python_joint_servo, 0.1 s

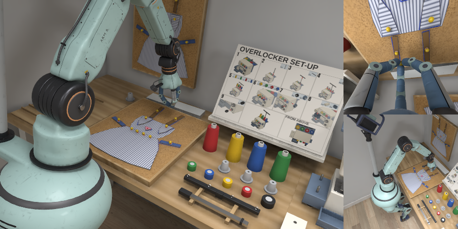R joints 4 24 110 -8 29 -44, 484 -51 81, 16 -8 -98, 68 73 5, 5, tips 0 -10 146, 10 6 146, -9 5 146. Torso joints 262. Base. Camera -525 -574 668, 78 40 -49, 50 -86 9
arm.servo_j([0.065, 0.420, 1.915, -0.133, 0.499, -0.773])
arm.gripper.move(0.005)
arm.move_thumb(0.000, -0.010, 0.146)
arm.move_index(0.010, 0.006, 0.146)
arm.move_middle(-0.009, 0.005, 0.146)
torso.move(0.262)
base.move(0.000, 0.000, 0.000)

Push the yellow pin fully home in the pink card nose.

arm.servo_j([0.057, 0.416, 1.931, -0.190, 0.457, -0.866])
arm.gripper.move(0.000)
arm.move_thumb(0.000, -0.005, 0.143)
arm.move_index(0.002, 0.001, 0.141)
arm.move_middle(-0.001, 0.001, 0.142)
